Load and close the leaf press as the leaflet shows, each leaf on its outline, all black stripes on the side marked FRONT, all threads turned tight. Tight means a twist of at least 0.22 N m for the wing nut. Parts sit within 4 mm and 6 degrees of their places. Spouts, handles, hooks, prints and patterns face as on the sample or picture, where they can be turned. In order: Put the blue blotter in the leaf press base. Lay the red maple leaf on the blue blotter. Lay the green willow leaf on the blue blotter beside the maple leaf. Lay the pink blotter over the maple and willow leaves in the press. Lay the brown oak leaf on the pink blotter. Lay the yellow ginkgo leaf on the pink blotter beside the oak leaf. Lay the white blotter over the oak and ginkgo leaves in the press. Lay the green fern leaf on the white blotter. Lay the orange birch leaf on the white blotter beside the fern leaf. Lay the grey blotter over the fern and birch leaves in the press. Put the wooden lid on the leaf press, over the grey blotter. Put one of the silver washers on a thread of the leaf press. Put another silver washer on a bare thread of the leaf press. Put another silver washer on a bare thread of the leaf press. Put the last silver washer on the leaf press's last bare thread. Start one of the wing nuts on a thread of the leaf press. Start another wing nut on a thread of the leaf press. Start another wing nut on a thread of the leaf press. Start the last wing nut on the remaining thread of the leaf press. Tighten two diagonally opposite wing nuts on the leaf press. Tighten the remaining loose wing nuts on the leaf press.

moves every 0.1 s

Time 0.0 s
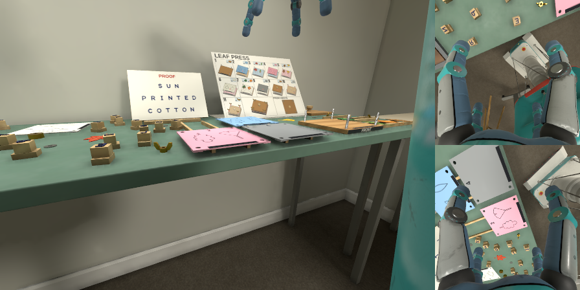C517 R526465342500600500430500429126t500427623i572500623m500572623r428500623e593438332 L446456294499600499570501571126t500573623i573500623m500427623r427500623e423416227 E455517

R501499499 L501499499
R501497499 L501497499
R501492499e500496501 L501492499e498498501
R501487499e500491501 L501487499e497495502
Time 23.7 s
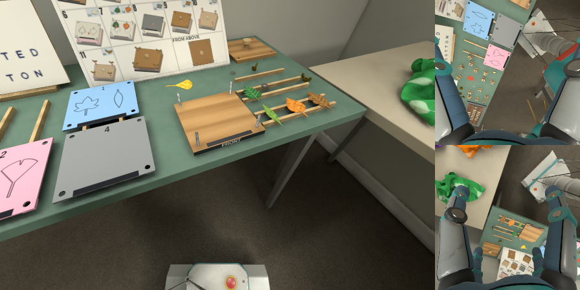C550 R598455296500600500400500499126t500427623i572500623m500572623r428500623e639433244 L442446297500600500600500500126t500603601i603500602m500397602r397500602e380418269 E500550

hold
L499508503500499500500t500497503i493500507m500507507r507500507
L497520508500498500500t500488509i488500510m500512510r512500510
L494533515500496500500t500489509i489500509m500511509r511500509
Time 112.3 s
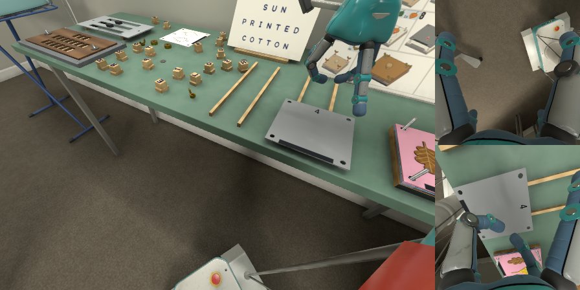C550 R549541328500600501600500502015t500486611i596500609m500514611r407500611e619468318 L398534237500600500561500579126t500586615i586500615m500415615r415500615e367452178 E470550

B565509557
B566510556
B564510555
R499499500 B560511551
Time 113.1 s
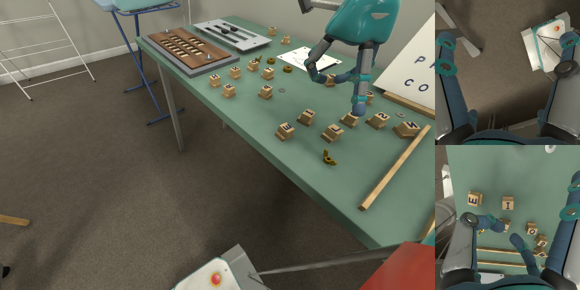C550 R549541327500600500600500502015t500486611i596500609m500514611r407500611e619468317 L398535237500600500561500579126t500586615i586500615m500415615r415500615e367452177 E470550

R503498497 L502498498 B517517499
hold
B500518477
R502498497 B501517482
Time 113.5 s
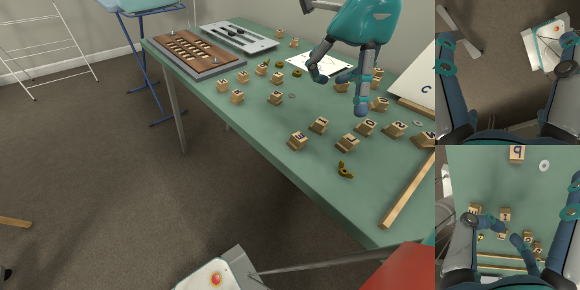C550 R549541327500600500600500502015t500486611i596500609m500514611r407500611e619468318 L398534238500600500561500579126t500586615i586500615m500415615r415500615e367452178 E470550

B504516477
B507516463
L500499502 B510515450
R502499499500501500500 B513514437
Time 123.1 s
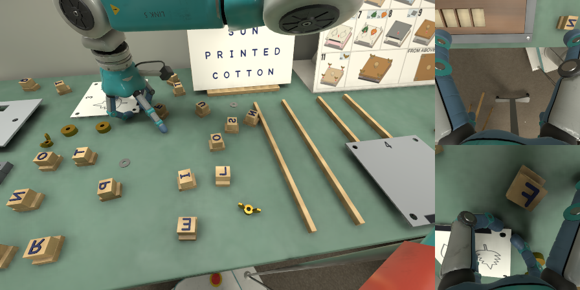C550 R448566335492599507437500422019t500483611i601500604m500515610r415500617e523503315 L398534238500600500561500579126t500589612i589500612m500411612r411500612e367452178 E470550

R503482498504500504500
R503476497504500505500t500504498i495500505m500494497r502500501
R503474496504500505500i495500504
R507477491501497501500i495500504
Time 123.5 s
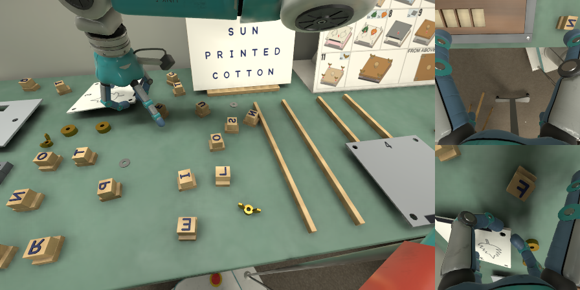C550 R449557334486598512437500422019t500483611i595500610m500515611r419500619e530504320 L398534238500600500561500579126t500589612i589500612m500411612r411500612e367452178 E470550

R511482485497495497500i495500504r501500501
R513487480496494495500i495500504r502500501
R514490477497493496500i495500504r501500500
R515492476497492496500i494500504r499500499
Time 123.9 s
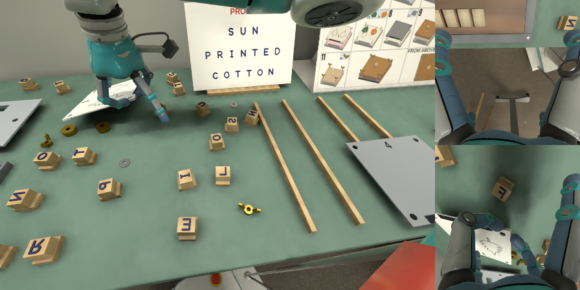C550 R455551326490599507445500417019t500483611i589500614m500515611r421500620e533503322 L398534238500600500561500579126t500589612i589500612m500411612r411500612e367452178 E470550

R515492477497492496500i494500504r500500499
R514492478498493497500i494500504r502500501
R513493480498493497500i494500503
R510494482498494497500
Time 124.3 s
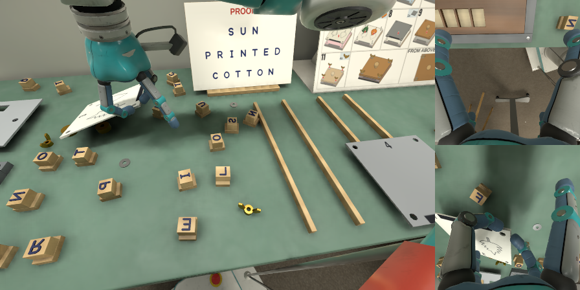C550 R461549317494600503454500411019t500483611i583500619m500515611r421500620e536504322 L398534238500600500561500579126t500589612i589500612m500411612r411500612e367452178 E470550

R508495485499496497500
R506496489499497498500i497500502r501500500
R504496493499497499500
R502497496
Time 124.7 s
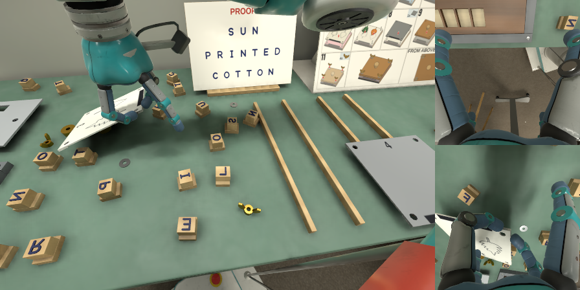C550 R464547313497600501459500409019t500483611i579500621m500515611r423500621e537505323 L398534238500600500561500579126t500589612i589500612m500411612r411500612e367452178 E470550

hold
hold
Ri501500499 L503499509500502499500
L506500520500503498500
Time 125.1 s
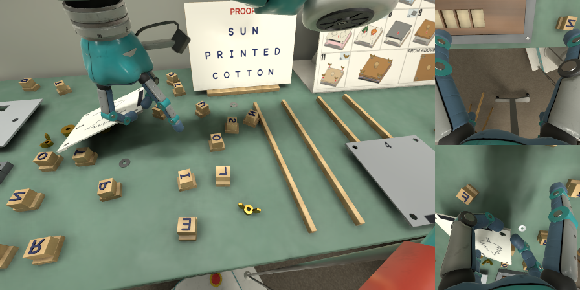C550 R464547312497600501460500408019t500483611i578500621m500515611r423500621e537505323 L399534239501600500562500579126t500589612i589500612m500411612r411500612e366453180 E470550

L509501531500505496500
Ri499500500 L511502539501506495500
L512502544501507495500
L513503545500508495500
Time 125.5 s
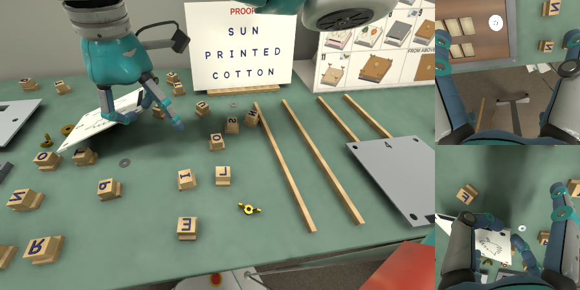C550 R464547312497600501460500408019t500483611i577500621m500515611r423500621e537505323 L403536255508600500568495573126t500589612i589500612m500411612r411500612e365459195 E470550

L513503545500508495500
L513502546501507495500
L513502545500507494500
L513503545500507494500e514509543
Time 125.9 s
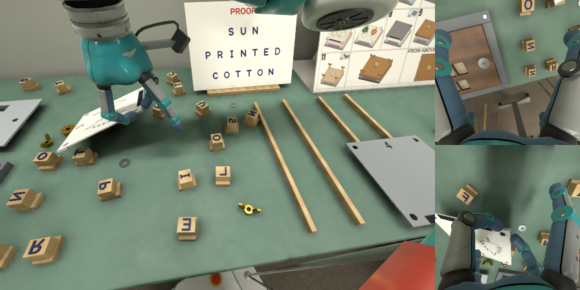C550 R464547312497600501460500408019t500483611i577500621m500515611r423500621e537505322 L408537273514599498575490566126t500589612i589500612m500411612r411500612e368465213 E470550

L513503546500507495500e517509543
L513502545500507495500e519514539
L513502545500507495500e522514538
L512503545499507495500
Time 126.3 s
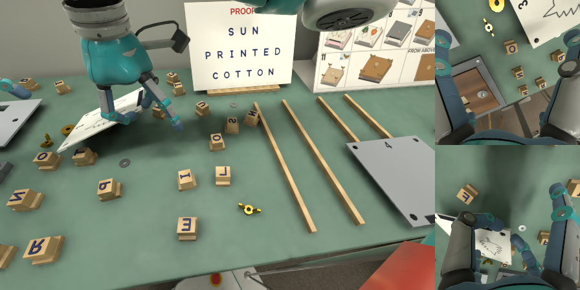C550 R464547312497600501460500408019t500483611i577500621m500515611r423500621e537505322 L414539293523597495580484557126t500589612i589500612m500411612r411500612e377470231 E470550

L512503545499507495500
L513502545499506495500
L514502542499506496500
L515502538499505496500
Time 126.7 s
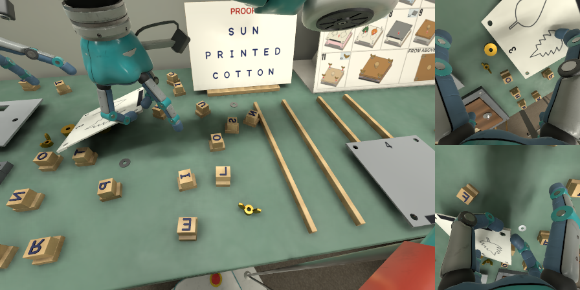C550 R464547312497600501460500408019t500483611i577500621m500515611r423500621e537505322 L420541314530595489585479548126t500589612i589500612m500411612r411500612e393475250 E470550

L517502531499504497500
L519502522500504498500
L520500517500503498500
L521501512500502498500
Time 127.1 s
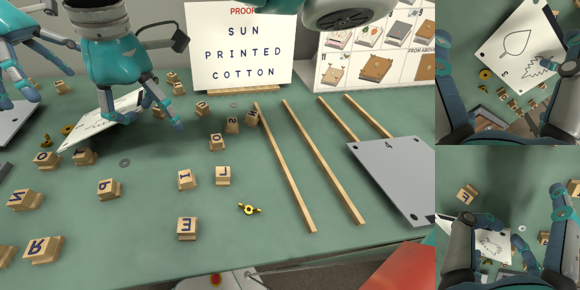C550 R464547312497600501460500408019t500483611i577500621m500515611r423500621e537505322 L427542325533593486587476543126t500589612i589500612m500411612r411500612e412477262 E470550

L525502502500501499500
L527502493
L524505489500500500500
L519512491
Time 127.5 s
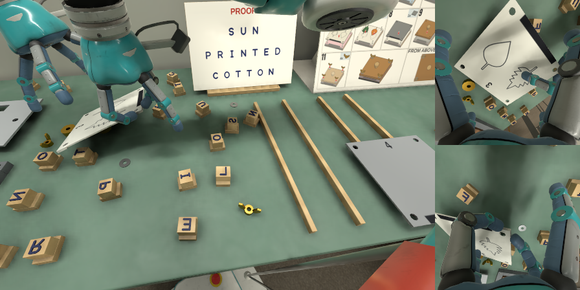C550 R464547312497600501460500408019t500483611i577500621m500515611r423500621e537505322 L438543325534593485587474542126t500589612i589500612m500411612r411500612e413479262 E470550

L512516494
L505512497
L501506498
hold
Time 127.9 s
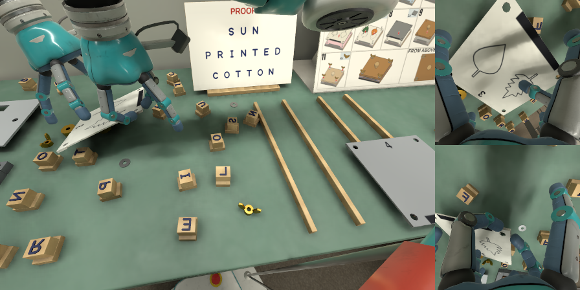C550 R464547312497600501460500408019t500483611i577500621m500515611r423500621e537505322 L442549323535593485587474542126t500589612i589500612m500411612r411500612e413482261 E470550

L501500499
hold
hold
hold
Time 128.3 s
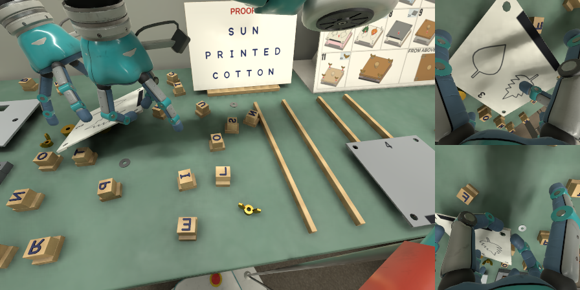C550 R464547312497600501460500408019t500483611i577500621m500515611r423500621e537505322 L442550323535593485587474542126t500589612i589500612m500411612r411500612e413482261 E470550

L500505499500502500500
L501511498500504501500
L504514497
L504513498500502500500
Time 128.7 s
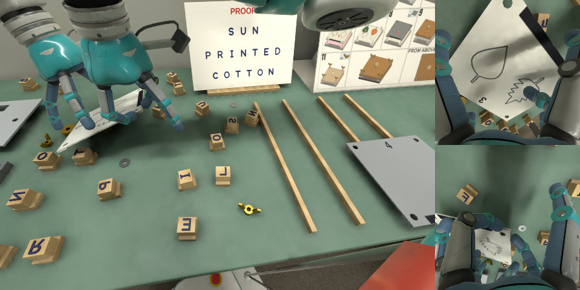C550 R464547312497600501460500408019t500483611i577500621m500515611r423500621e537505322 L443554322533593484589475539126t500589612i589500612m500411612r411500612e416484261 E470550

L504511498
L503507498
L502503498
hold
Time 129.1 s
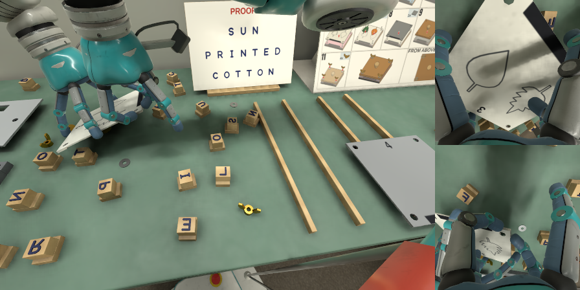C550 R464547312497600501460500408019t500483611i577500621m500515611r423500621e537505322 L444558322534593483589475538126t500589612i589500612m500411612r411500612e419486262 E470550

hold
Lt500496503i496500503m500504503r504500503
Lt500492506i492500506m500508506r508500506
Lt500497502i495500503m500505503r505500503
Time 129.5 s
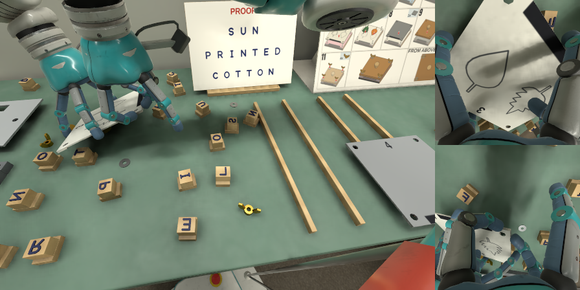C550 R464547312497600501460500408019t500483611i577500621m500515611r423500621e537505322 L444558322534593483589475538126t500586615i586500614m500413614r413500614e419486262 E470550

Lt500498501i496500502m500504502r504500502
Lm500502501
Li498500501
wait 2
Rt500502499m500497499
Rt500499500m500499500
Rt500498500m500502500
Rt500497500m500503500
Rt500496500m500505500
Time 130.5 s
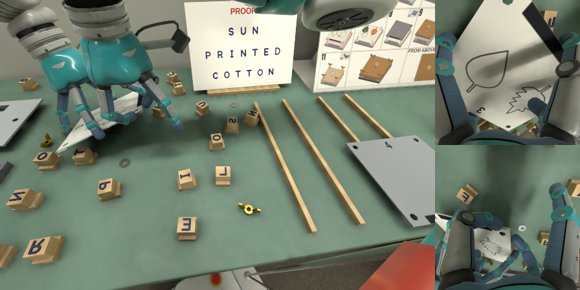C550 R464547312497600501460500408022t500481611i577500621m500517611r423500621e537505322 L444558322534593483589475538126t500585615i585500615m500415615r415500615e419486262 E470550

Rt500492500i506500497m500509500r495500497
Rt500494500i511500494m500508500r490500494
Ri511500493r488500493
Ri511500493r487500492
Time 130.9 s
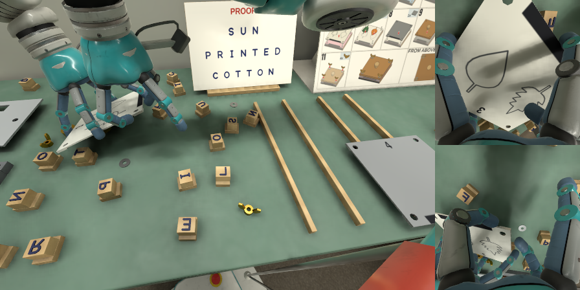C550 R464547312497600501460500408037t500475611i586500616m500524611r414500616e537505322 L444558322534593483589475538126t500585615i585500615m500415615r415500615e419486262 E470550

Ri510500493r490500493
Ri508500494m500501500r493500495
Ri505500496r496500496
hold
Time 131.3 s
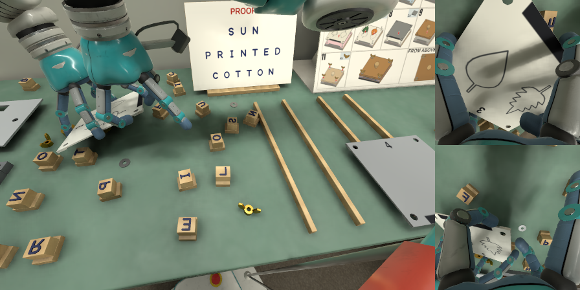C550 R464547312497600501460500408038t500474611i595500609m500525611r405500610e537505322 L444558322534593483589475538126t500585615i585500615m500415615r415500615e419486262 E470550

Rr499500499
hold
hold
R503496498 L501495499500500501500
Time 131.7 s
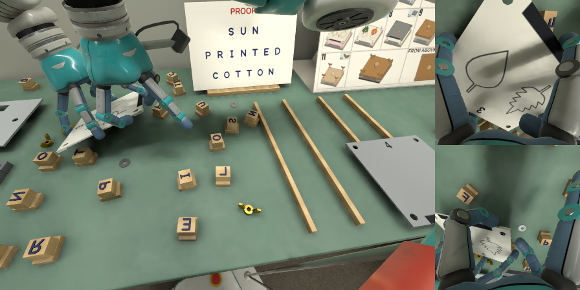C550 R464547312497600501460500408038t500474611i596500609m500526611r404500608e537505322 L444558322533593483589475538126t500585615i585500615m500415615r415500615e419486262 E470550

R508492496e506493507 L501489499i498501501r502501501
R515488493e511486513 L500484500502500503500i498501501r502501501
R522485490e515484515 L501482499504501506500t500498501i498501501r502501501
R527487486e519490512 L501484498505502509500i498501501r502501501
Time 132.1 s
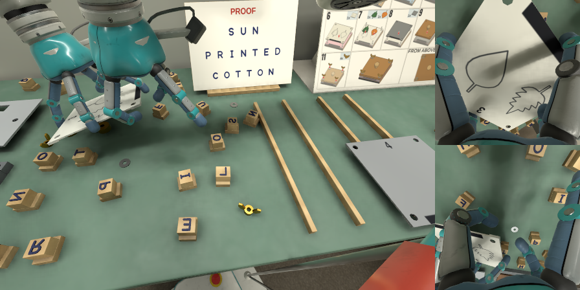C550 R471542309497600502460500408038t500474611i596500609m500526611r404500609e541500327 L444552322527595487591480536126t500585615i585500615m500415615r415500615e414482261 E470550

R532491484499500499500e522492511 L501487499505502510500i498501501r502501501
R535496484e524492510 L501489499505501510500i498501502r502501502
R535500484499500498500 L502490500505501509500i498501502r502501502
R533503483 L502493499505501509500i498501502m500501501r503501502
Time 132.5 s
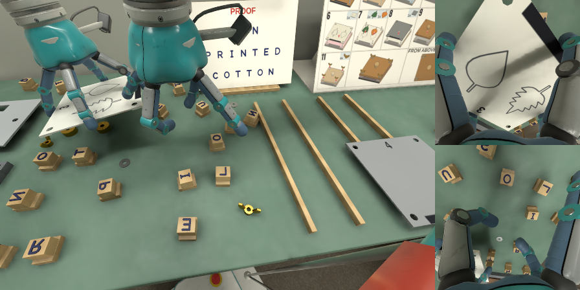C550 R486542302499600501460500408038t500474611i596500609m500526611r404500609e551498331 L444548322513599493594490533126t500585615i585500615m500415615r414500615e410477261 E470550

R531503485499500498500 L501494499505500509500i498501501r503501501
R525502488 L501494499505500509500
R518501491 L501495499504500507500i498501501r502501501
R511500495 L501497499502500504500i498501501r502501501
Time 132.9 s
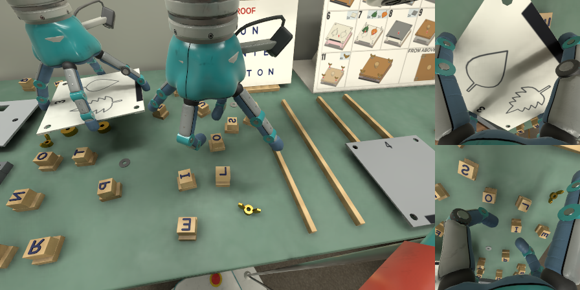C550 R495543298500600500460500408038t500474611i596500609m500526611r404500609e559500331 L444547322501600500594499533126t500585615i585500615m500415615r415500615e409473261 E470550

R504499498 Li498501501r502501501
Li498501501r502501502
R500499499 Li498501501r502501502
Li498501501r502501502
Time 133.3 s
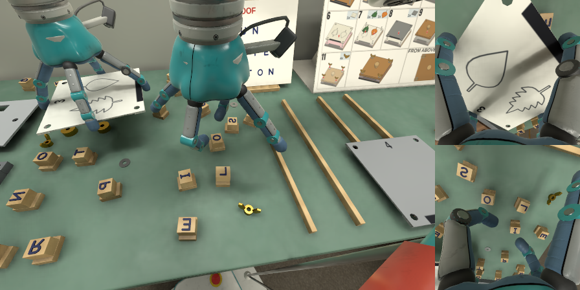C550 R496543298500600500460500409038t500474611i596500609m500526611r404500609e560500331 L444546322500600500594500533126t500585615i585500615m500415615r414500615e409472261 E470550

Li498501501
Li498501501r503501501
R501499499 L500498499i498501501r503501501
Li498501501r502501501
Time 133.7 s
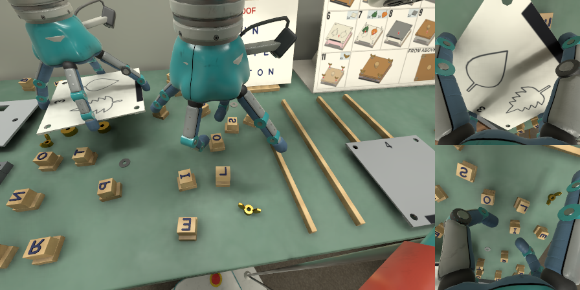C550 R496543298500600500460500408038t500474611i596500609m500526611r404500609e560500331 L444546322500600500594500533126t500585615i585500615m500415615r415500615e409472261 E470550

Li498501501r502501501
Li498501501r502501501
Li499501501r502501501
R501498499t500503500m500497500 Lr502501501
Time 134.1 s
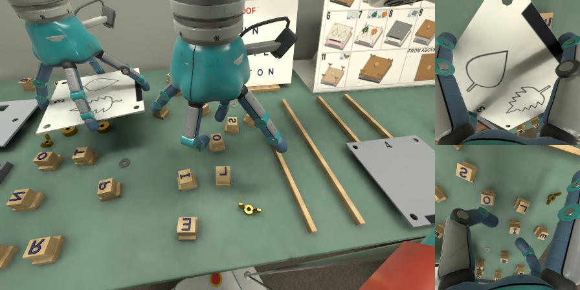C550 R496543298500600500460500408038t500474611i596500609m500526611r404500609e560500331 L444546322500600500594500533126t500585615i585500615m500415615r415500615e409472261 E470550

R501494499t500503499i499500501m500497499r501500501 L501493499i498501501r502501501
R500490499t500502500i500500499m500498500r499500500 L501488499i498501501r502501501
R500492500t500501499i499500500m500498499r500500501 L500485499i498501501r502501501
Rt500499500i500500499m500500501r500500499 L500486499i498501501r502501501
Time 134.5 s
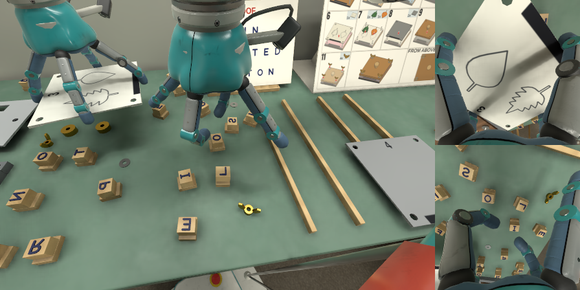C550 R496541298500600500460500408033t500477611i594500611m500523610r404500609e560499331 L444542322500600500594500533126t500585615i585500615m500415615r415500615e408470261 E470550

Rt500501499i501500499m500497499r501500501 L500490500i498501501
Rt500503499i499500500m500494498r505500504
R500499499t500500501i502500498m500500501r499500499 L500498499i499501501
Ri502500498m500502501r499500499 Li499501501r502501502
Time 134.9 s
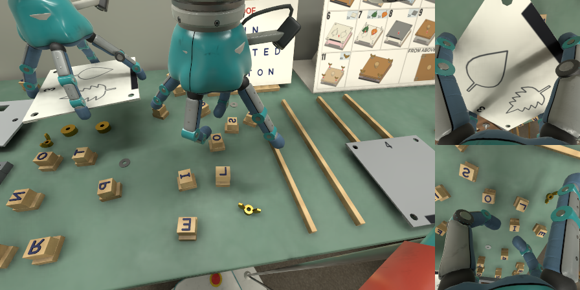C550 R496541298500600500460500408029t500478611i591500613m500520610r406500610e560499331 L444541322500600500594500533126t500585615i585500615m500415615r415500615e408469261 E470550

Ri505500495 Lr502501502
Li498501501 B498500504
B494499512
Lm500501500 B489499523
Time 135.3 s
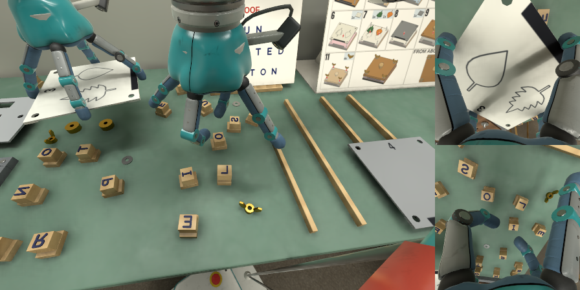C550 R496541298500600500460500408033t500477612i592500612m500523611r404500608e561499331 L444541322500600500594500533126t500585615i585500615m500415616r415500615e408469262 E470550

B484500530
L501498498 B480501536
B477503545
B474503555
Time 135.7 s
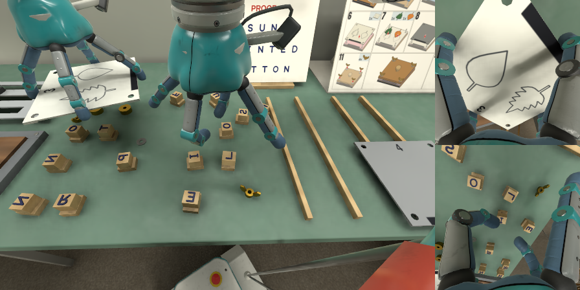C550 R496541298500600500460500408033t500477612i592500612m500523611r404500608e560499331 L444541322500600500594500533126t500585615i585500615m500415615r415500615e408469261 E470550

R499499499 L499499499m500501501r502501501 B470504567
B467505577
B465506587
L500498499 B463507599
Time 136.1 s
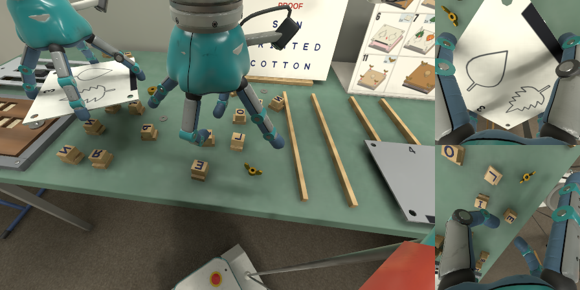C550 R496541298500600500460500408033t500477612i592500612m500523611r404500608e561499332 L444541322500600500594500533126t500585615i585500615m500415615r415500615e407469265 E470550

B461507607
B461509609
R500498499 B461511608
B461512609
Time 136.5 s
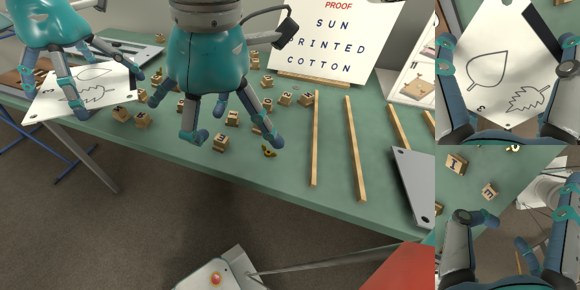C550 R495541298500600500460500408033t500477612i592500612m500523611r404500608e561499331 L443541322500600500594500533126t500585615i585500615m500415615r415500615e407469265 E470550

B461514609
B461516606
B463518601
B465520597
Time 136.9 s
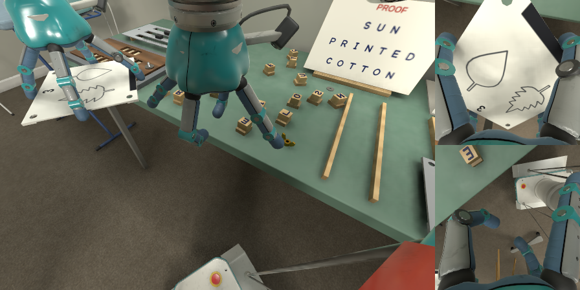C550 R495540298500600500460500408033t500477612i592500612m500523611r404500608e561499332 L443541322500600500594500533126t500585615i585500615m500415615r415500615e407469265 E470550

Lr501501500 B467522593
Lm500502501 B470524586
B473526577
B477527570
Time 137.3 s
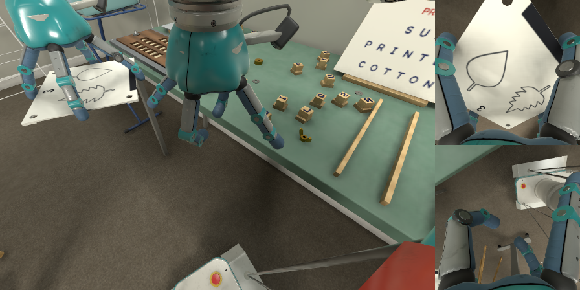C550 R495541298500600500460500408033t500477612i592500612m500523611r404500608e560499331 L443541322500600500594500533126t500585615i585500615m500415616r415500615e407469263 E470550

Lm500501500 B481529562
B485530553
B488531544
R501499500
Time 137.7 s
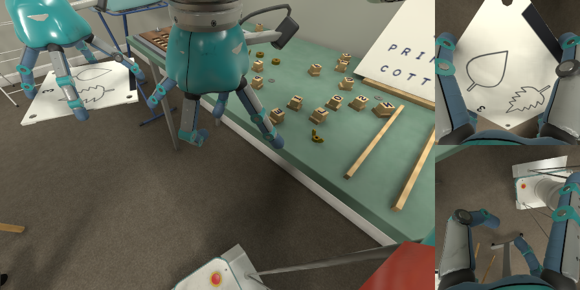C550 R496541298500600500460500408033t500477612i592500612m500523611r404500608e560499331 L444541322500600500594500533126t500585615i585500615m500415615r415500615e408469262 E470550

L501499500 B491533513
L501499501 B486535488
Lr502501501 B478534484
R503498497 B472531486
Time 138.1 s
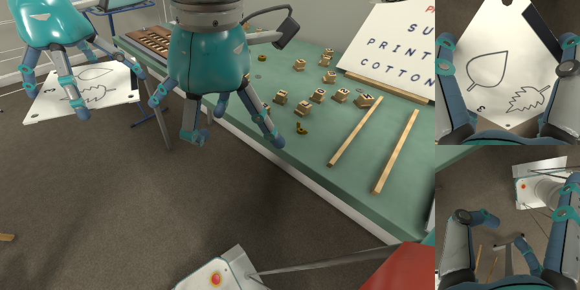C550 R496541298500600500460500408033t500477612i592500612m500523611r404500608e557499333 L444541322500600500594500533126t500585615i585500615m500415615r415500615e407469261 E470550

B466529478
L501499500i499501500m500502501 B461527469
B456525462
R501498499 B452522456
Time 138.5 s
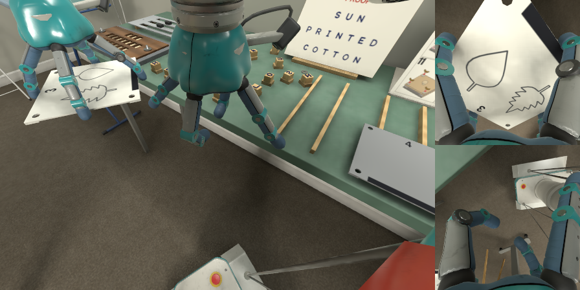C550 R496541298500600500460500408033t500477612i592500612m500523611r404500608e556499335 L444541322500600500594500533126t500585615i585500615m500415615r415500615e406469261 E470550

Li499501501r501501501 B449519450
Li499501501r501501501 B447515447
L501499501i499501501r501501501 B447512445
R500499500 Lm500501501r502501501 B447508444
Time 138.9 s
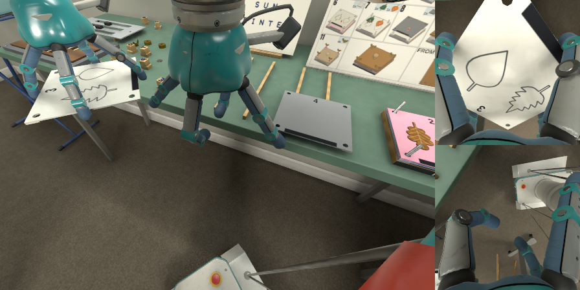C550 R496541298500600500460500408033t500477612i592500612m500523611r404500608e555499335 L444541322500600500594500533126t500585615i585500615m500415615r415500615e406469261 E470550

R500499500 L500499500500501500500r502501501 B448505443
B451502441
R500499500 Li498501501r501501501 B455500439
Li498501501 B458498436
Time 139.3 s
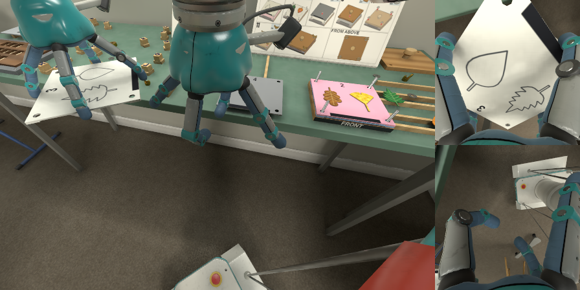C550 R496541298500600500460500408033t500477612i592500612m500523611r404500608e556499334 L444541322500600500595500532126t500585615i585500615m500415615r415500615e407469262 E470550

Li498501501r501501501 B463496438
R500499500 Li499501501r501501501 B469495440
Li499501501 B475494442
Li499501501r502501501 B481493449
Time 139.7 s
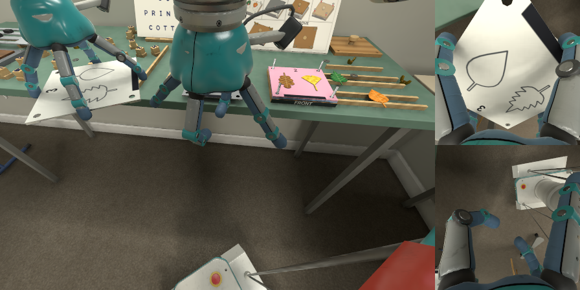C550 R496541298500600500460500408033t500477612i592500612m500523611r404500608e560499332 L444541322500600500595500532126t500585615i585500615m500415615r414500615e408469262 E470550

Lt500497502i497501502m500503502r503501502 B487492458
R499499500 B493491468
Li497501501r502501501 B499490479
Li498501501r502501501 B504489484
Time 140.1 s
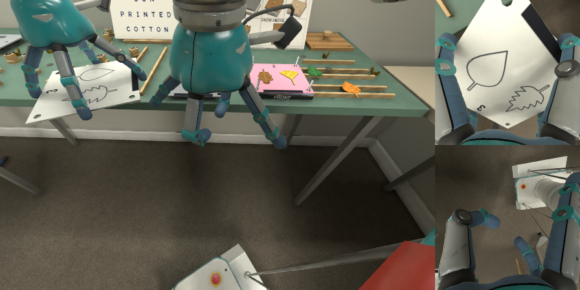C550 R496541298500600500460500408033t500477612i592500612m500523611r404500608e559499332 L444541322500600500595500532126t500584616i584500616m500415616r415500616e408469260 E470550

B509488483
B515487480
L500499500 B520486478
B525485471
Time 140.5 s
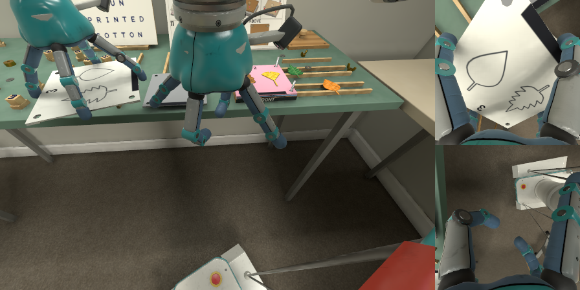C550 R496541298500600500460500408033t500477612i592500612m500523611r404500608e559499331 L444541322500600500595500532126t500584616i585500616m500415616r415500616e408469258 E470550

B529484463
L501499501 B532482456
B535481450
B538479447
